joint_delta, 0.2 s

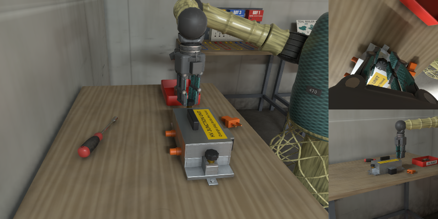R joints 111 36 78 102 -73 -88 -24, 730 -85 104, -1 0 -100, -100 5 1, 28. Torso joints 494. Base. Camera 1116 523 409, -40 -80 -44, -90 43 2

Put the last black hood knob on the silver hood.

R495502494506494512504491
